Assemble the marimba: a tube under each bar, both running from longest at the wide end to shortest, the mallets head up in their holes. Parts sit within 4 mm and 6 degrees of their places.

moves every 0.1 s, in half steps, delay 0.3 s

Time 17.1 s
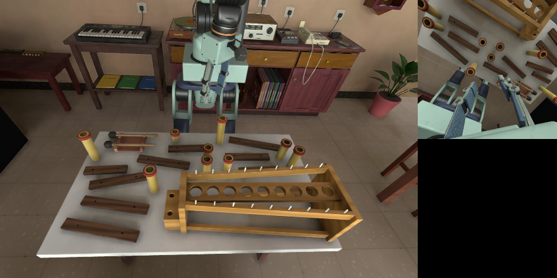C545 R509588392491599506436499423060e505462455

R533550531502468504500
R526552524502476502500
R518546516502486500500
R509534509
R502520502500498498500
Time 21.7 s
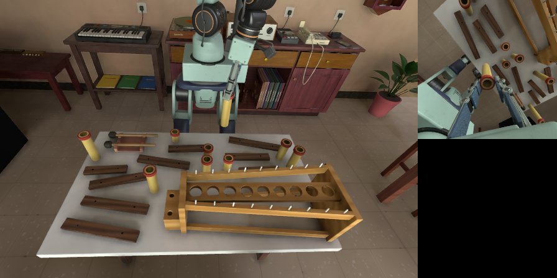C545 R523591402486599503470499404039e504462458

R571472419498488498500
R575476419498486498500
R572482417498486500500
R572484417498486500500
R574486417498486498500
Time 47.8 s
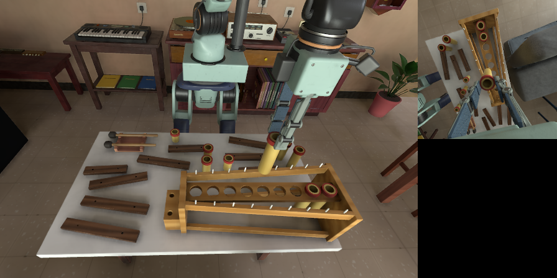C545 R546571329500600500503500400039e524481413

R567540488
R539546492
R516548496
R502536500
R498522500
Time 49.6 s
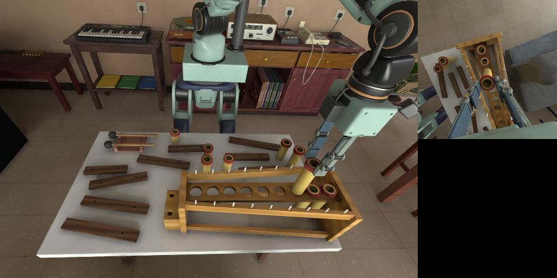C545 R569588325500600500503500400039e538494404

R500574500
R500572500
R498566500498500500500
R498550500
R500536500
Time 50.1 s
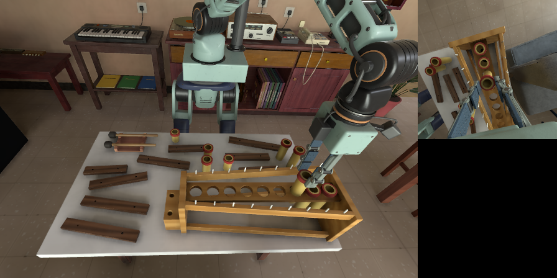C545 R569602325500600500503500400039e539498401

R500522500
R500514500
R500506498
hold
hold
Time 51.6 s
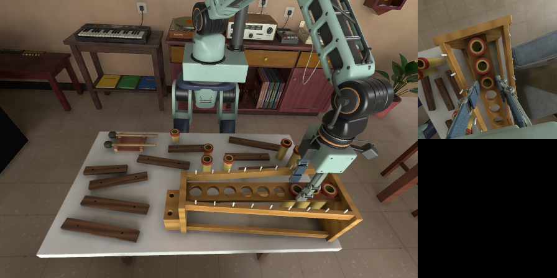C545 R569614325500600500503500400045e541503398

R525460556
R538480579
R543498592
R545510596
R545518596
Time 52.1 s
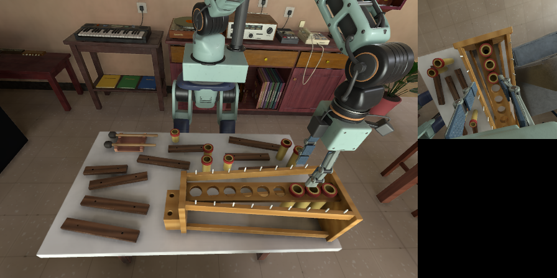C545 R572601331500600499503499400060e541494405

R545526594
R545532592
R540540583
R533546569502500500500e528506521
R520548546
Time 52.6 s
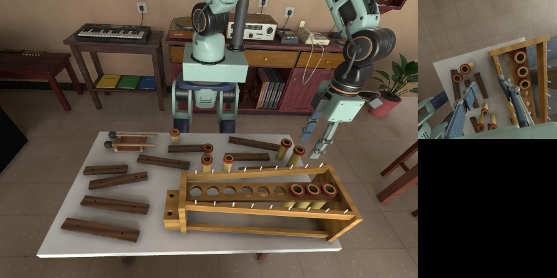C545 R584604357500600499503499400060e545485419

R513546529
R507536513
R502522504
R498510502
R498504500
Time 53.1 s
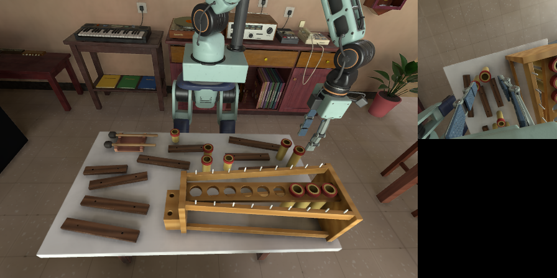C545 R591616373500600500503500400060e551487424

hold
hold
hold
R500508502
R500520502
R500532502
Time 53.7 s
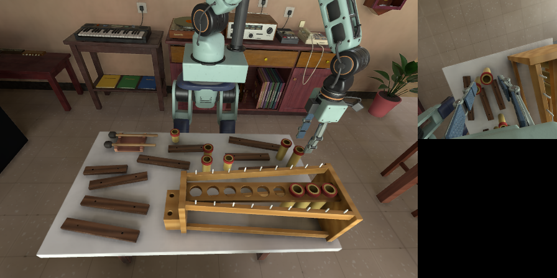C545 R591619374500600500503500400060e552488423

R500536502
R500530502
R500518500500500500470
R500510500
hold
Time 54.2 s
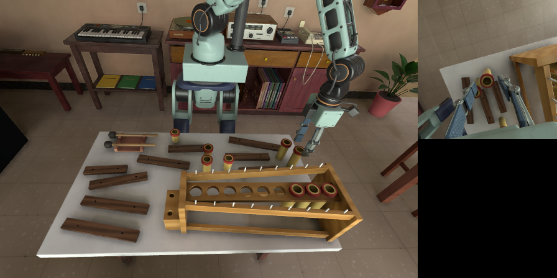C545 R592625374500600500503500400060e554491421

hold
hold
R500488500
R500472500
R500448500
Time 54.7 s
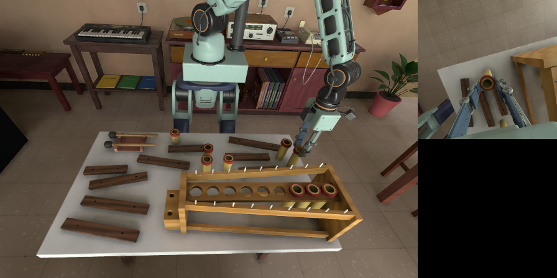C545 R592628374500600500503500400039e555492420

R500426500
R500408500
R500400500e472458539
R495400492
R488402483
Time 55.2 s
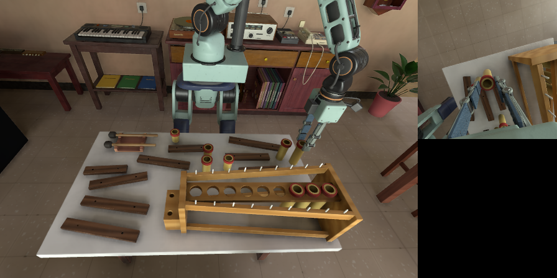C545 R592618374500600500503500400039e551487423

R476414462
R462428443
R453444430
R448456423
R446466421
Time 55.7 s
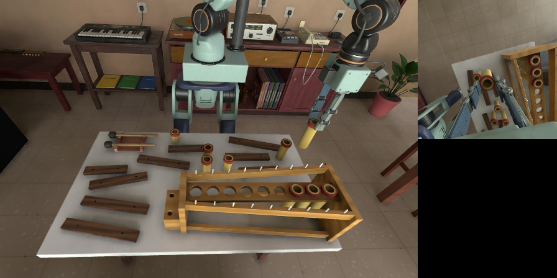C545 R589591370500600500503500400039e542477430

R444472419
R442478419
R442484419
R442490419
R444498423
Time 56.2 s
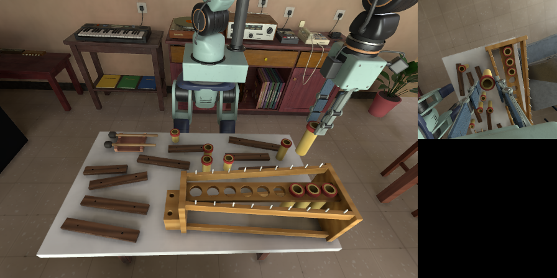C545 R575579349500600500503500400039e536479422

R454512434
R465526449e501528466
R481536472
R493540489
R498534498
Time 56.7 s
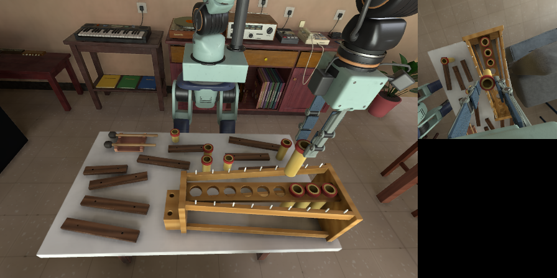C545 R560578329500600501503501400039e533487409

R500520500
R500508502
hold
R500500500
hold
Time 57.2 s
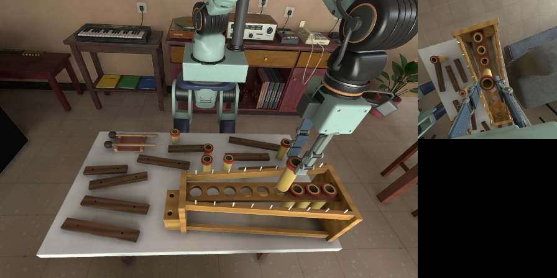C545 R557587325500600500503500400039e534490405

hold
R500508500
R502516498
R502522498
R500522498
R498524500
R500530500
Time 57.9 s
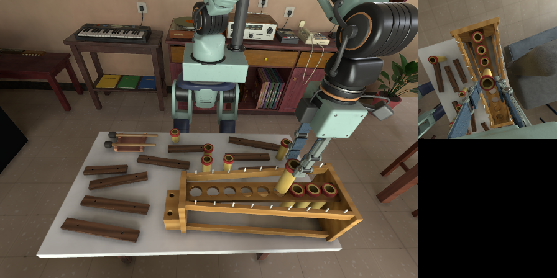C545 R558589324500600500503500400039e534491405

R500548500
R500566500
R498572500
R500566498
R500554500
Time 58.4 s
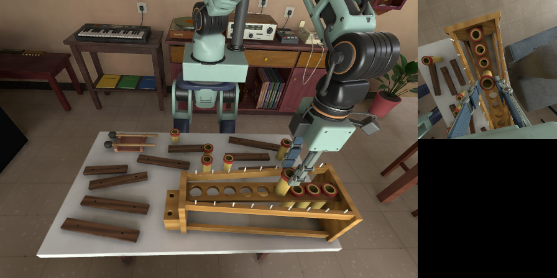C545 R557599324500600500503500400039e535494402

R498540500
R498524500
R500516500
hold
hold
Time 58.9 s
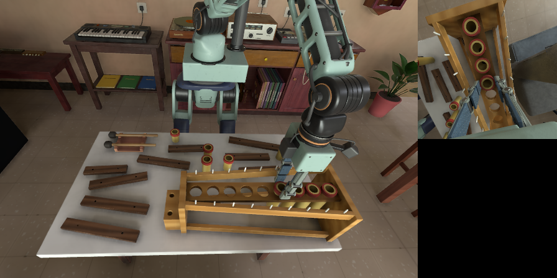C545 R557614324500600500503500400039e536500398

hold
R498500500500500500510
R498500500500500500505
R500500500
hold
R500492500
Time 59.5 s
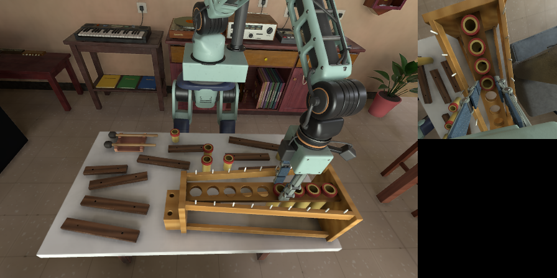C545 R557616324500600500503500400040e536501397

R500480500
R500460500500500500516
R500442502e502476522
R506440516e503470530
R517450535
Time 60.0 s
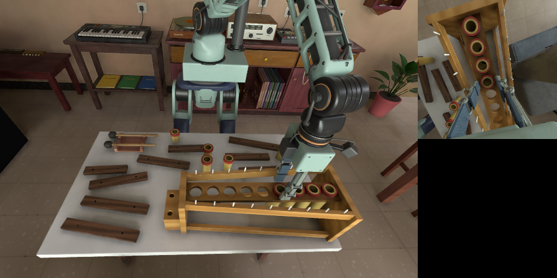C545 R557613324500600500503500400044e536500398

R528470560
R536490583
R542506598
R542518600
R542524598
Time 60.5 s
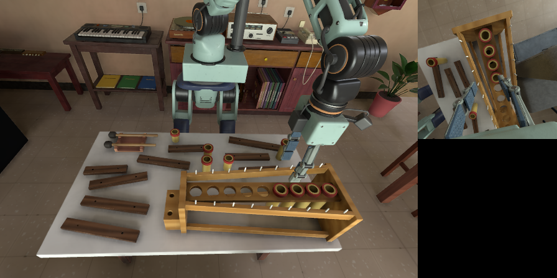C545 R561600334500600500503500400060e536491406

R544528598
R544530598
R543534594500500500500
R541538589e529494535
R536542583
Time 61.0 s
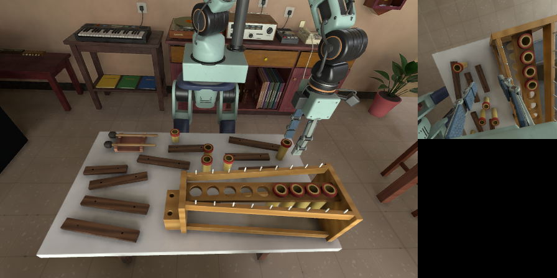C545 R573606361500600500503500400060e540482421

R529544568
R521544550
R515536529
R507526513
R502516504
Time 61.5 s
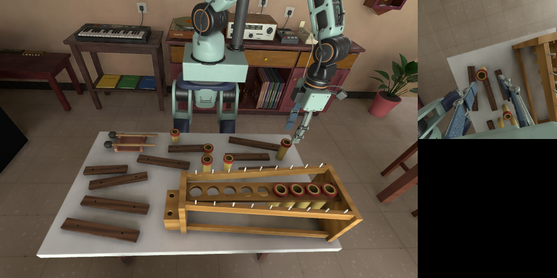C545 R582617383500600499503499400060e547480429

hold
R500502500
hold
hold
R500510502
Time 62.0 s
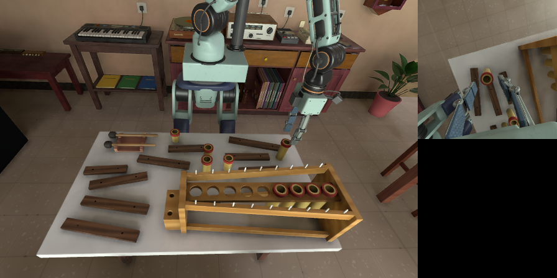C545 R584622386500600500503500400060e550483428

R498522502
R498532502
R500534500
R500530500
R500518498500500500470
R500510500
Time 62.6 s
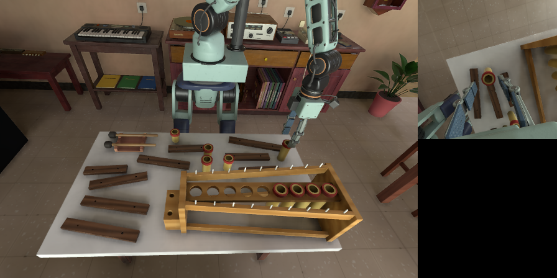C545 R584627386500600500503500400060e552485427

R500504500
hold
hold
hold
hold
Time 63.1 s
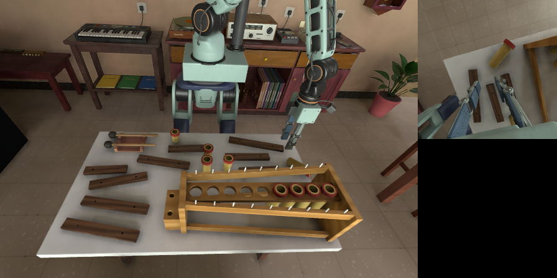C545 R583631386500600500503500400035e554488424

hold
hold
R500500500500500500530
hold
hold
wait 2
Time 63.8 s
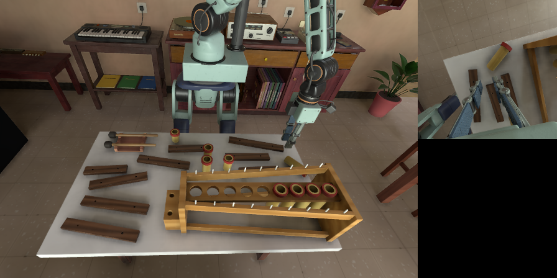C545 R583631386500600500503500400033e553488424

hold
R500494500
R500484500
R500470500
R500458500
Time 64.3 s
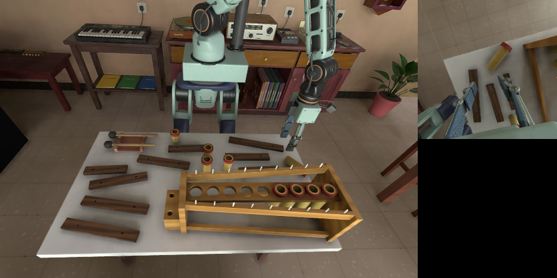C545 R583631386500600500503500400060e553488424

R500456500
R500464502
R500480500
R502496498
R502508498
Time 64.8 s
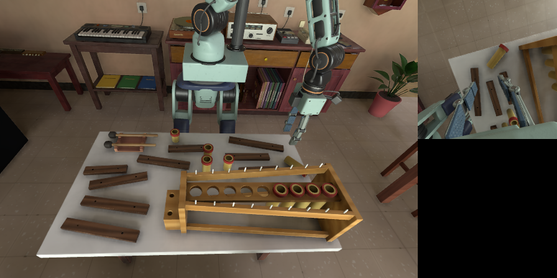C545 R584622386500600500503500400060e550483428

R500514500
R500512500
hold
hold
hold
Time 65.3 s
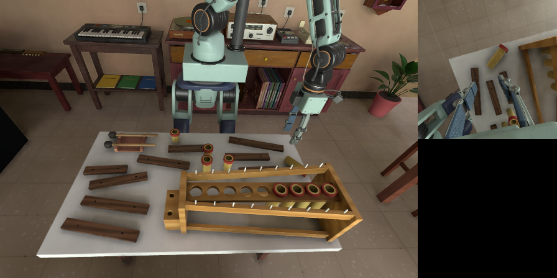C545 R584622386500600500503500400060e549483428

R507508491500504502493
R514514483500510504500
R522518478501520510500
R522516478501528514500e552542501
R522516478502532516500e552546501
R520516480502534516500e548548497
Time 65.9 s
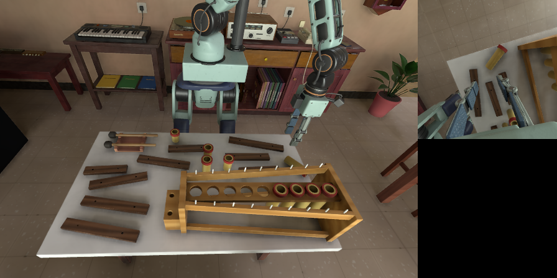C545 R585623385499600500501500400053e552485427

R518516480502534516500e544550494
R518516480502534516500e541554492
R518516480502534516500
R518516482502534516500
R518516482502534516500
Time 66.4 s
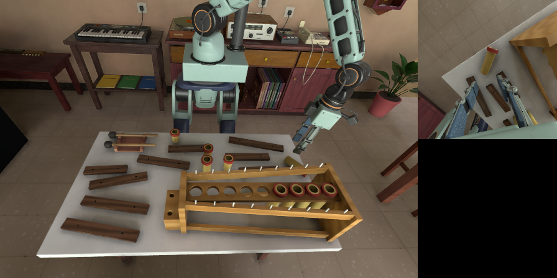C545 R591628379484599505471500404053e565498426

R518516480502532516500
R518514480502532516500
R518516482502534516500
R518522482501532514500
R516528482501528512500
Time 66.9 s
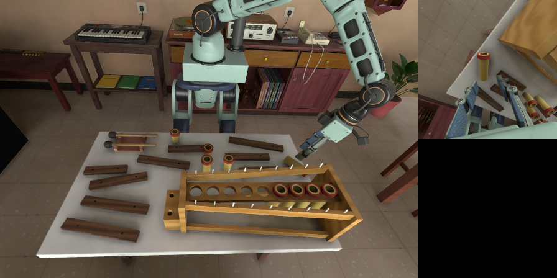C545 R596632373472595514442495419053e574514421

R509526489501518508500
R502520496
R500510502500502500500
hold
hold
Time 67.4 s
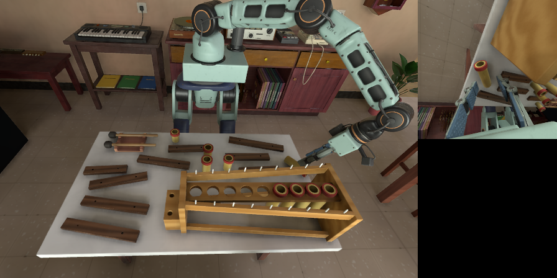C545 R600638369465591524425488436053e576534413

hold
R502508500500500498500
R504518500
R502528502500502500500
R502536502
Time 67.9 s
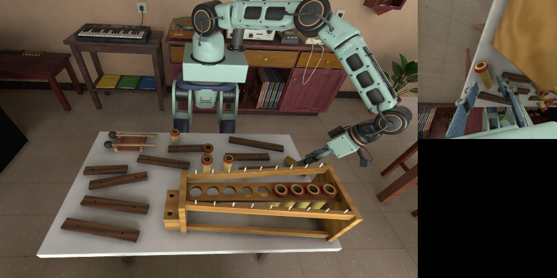C545 R600640369465591524423487437053e576535413

R502536502
R502530500
R500520500
R500514498500500498468
R500508498
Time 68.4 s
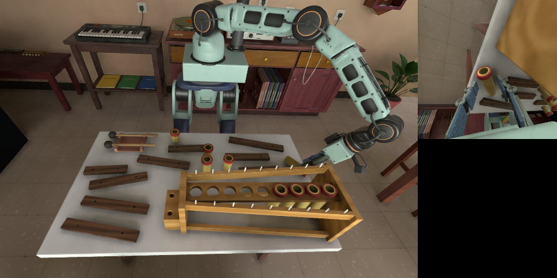C545 R601648370465591525423488438053e577541412

R500504500
hold
hold
hold
R500486500
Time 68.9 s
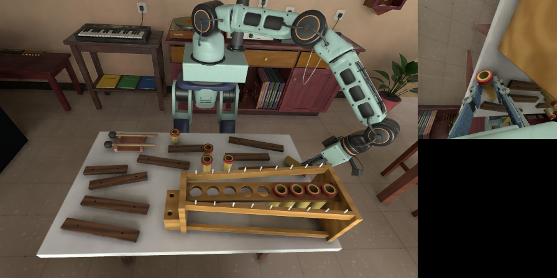C545 R601651369466591525423488438030e576543411

R500472500
R500462500498500500500
R498460500496500498500
R496466500485502491500e507428535
R494476501474504484500
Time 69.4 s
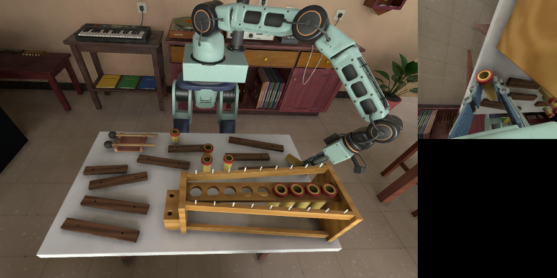C545 R601647370466591524423488438030e577541412

R492482503470504481500
R490482505470504479500
R488484505468504481500
R489486507468504481500
R489488509468504481500
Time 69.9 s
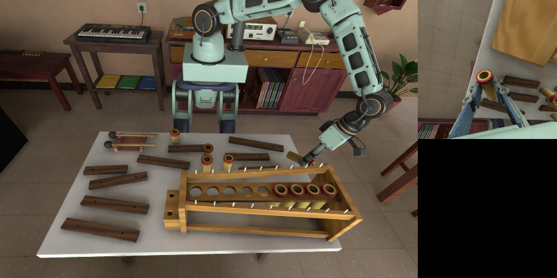C545 R600640370479597507419487442030e577520422

R487488509468504481500
R487490509468504481500
R487492511468504481500
R487494511470504481500
R487494513468504481500
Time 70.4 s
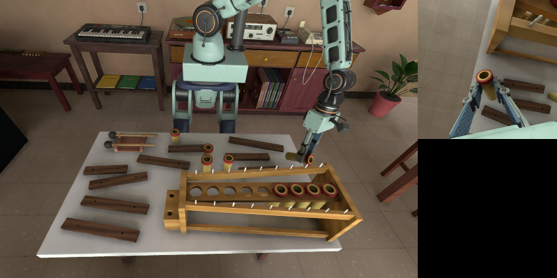C545 R597637372495598481415486449030e573502436

R487498513468504481500
R487498513468504479500
R485500513468504479500e513512509
R485502515468502481500e523526512
R487504515468502481500e536544519
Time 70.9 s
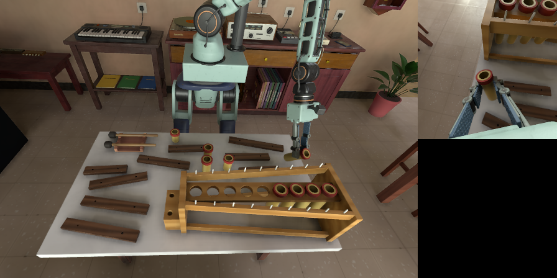C545 R593635375512587453411488456030e572496446

R487504515468504479500e547560526
R487506515468504479500e551576531
R487508515468504481500
R489508513474502484500
R491506511479502486500
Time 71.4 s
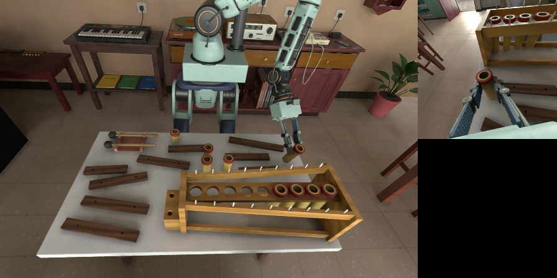C545 R588636380526564427407494463030e579504450

R495504507487502491500
hold
hold
hold
R502502500
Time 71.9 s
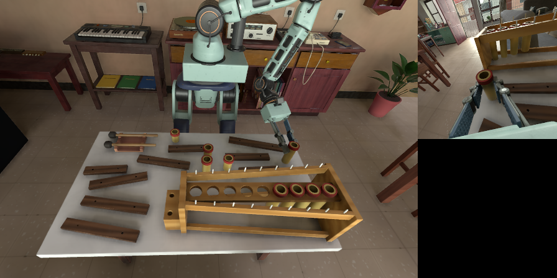C545 R586638383530545416406499465030e589523458

R500504500
R500506500502500498500
R500508500502500496500
R500510500
R500508500
R500508500
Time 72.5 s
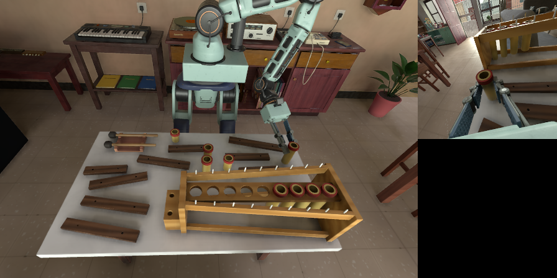C545 R586638383531546416406500465030e589524458

R500510500
R500510500
R500500500
hold
hold
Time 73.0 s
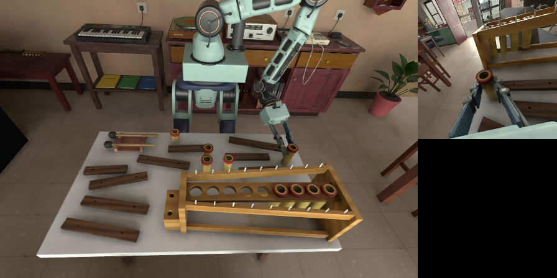C545 R586641383531546417406501465030e590527457

hold
hold
hold
R500500500500500500530
hold
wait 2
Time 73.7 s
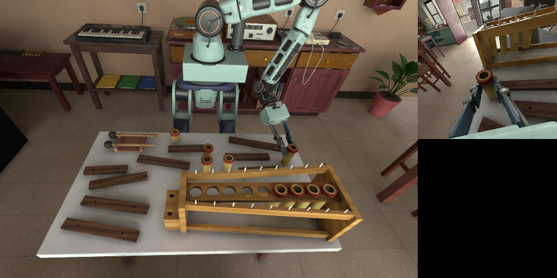C545 R586641383531546417406501465030e590527457

hold
hold
hold
R500490500
R500478500
R500456500
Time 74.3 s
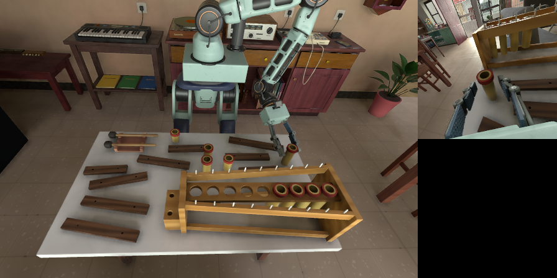C545 R586641383531546417406501465060e590527457

R500436500
R500428500
R500436502502498500500
R506454503508490503500
R513472505515482507500
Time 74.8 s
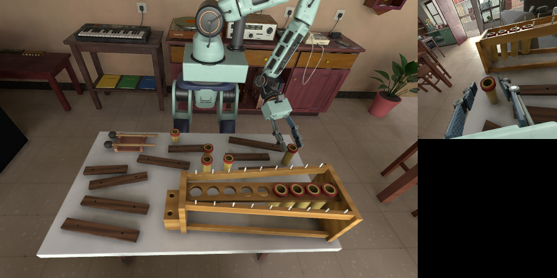C545 R586632383531546417406501465060e587516458

R515482505517478508500
R515488509519474510500
R515488509521472512500
R513488507521472512500
R513490507519474514500
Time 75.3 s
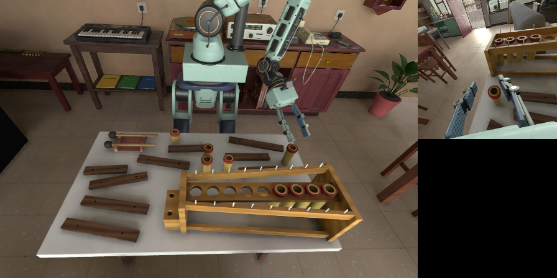C545 R588620384538555426411501455060e575497454

R515490507520472516500
R513486507520472516500
R509484505518472516500
R508486501516472517500
R505490493516472519500
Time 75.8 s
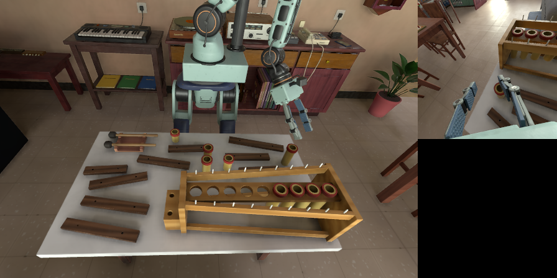C545 R592617386546572448425501433060e558482445

R501494490514476517500
R497494488509482513500e452494458
R496502496509486511500
R498502496507486509500
R493504493505486510500
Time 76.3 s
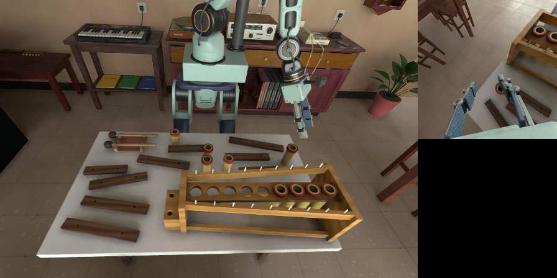C545 R594614385544585471444501417060e540475435

R493508495505488510500
R499498490505490508500e411532414
R501494490505488506500e417534426
R497494490505488506500e438532444
R498502496505484510500e453538446
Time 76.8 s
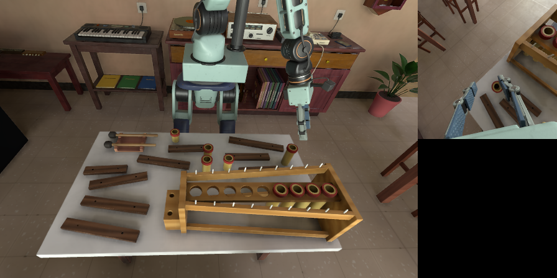C545 R592614383537591481454500411060e524477419

R493508493506478518500
R487512491508474521500
R487514493508472523500
R487514495506472524500
R489516495504472524500
